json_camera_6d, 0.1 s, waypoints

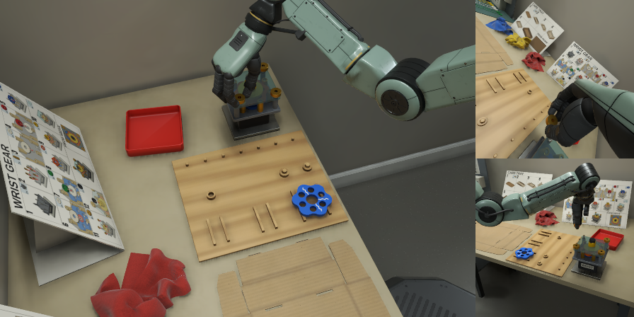R 3 -149 1134, 2 64 77, -82 46 -35, 18, tips 20 36 148, 31 74 150, 8 72 149, -13 51 67. Base. Camera 1786, -2 -63 -77
{"arm": {"position": [0.003, -0.149, 1.134], "rotation": [0.576, 0.623, -0.529, -0.817, 0.455, -0.354], "gripper": 0.018, "thumb": [0.020, 0.036, 0.148], "index": [0.031, 0.074, 0.150], "middle": [0.008, 0.072, 0.149], "ring": [-0.013, 0.051, 0.067]}, "base": [0.000, 0.000, 0.000]}

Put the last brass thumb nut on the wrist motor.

{"arm": {"position": [0.000, -0.161, 1.147], "rotation": [0.624, 0.595, -0.506, -0.781, 0.492, -0.384], "gripper": 0.004, "thumb": [0.021, 0.054, 0.143], "index": [0.029, 0.065, 0.147], "middle": [0.007, 0.064, 0.146], "ring": [-0.013, 0.051, 0.067]}, "base": [0.000, 0.000, 0.000]}
